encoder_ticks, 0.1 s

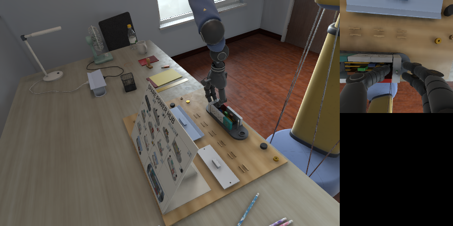R joints 80 51 -119 111 -61 -21 -106, 582 -339 77, 0 -7 -100, -27 -96 6, 30, tips 0 -28 177, 15 25 178, -15 25 178. Torso joints 903. Camera 1191 188 707, -41 -64 -65, -77 62 -13
2957,2624,695,3313,1357,1812,837,30,0,-28,177,15,25,178,-15,25,178,903

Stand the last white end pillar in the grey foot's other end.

2969,2631,700,3327,1343,1817,845,29,0,-27,177,15,26,178,-15,25,178,903
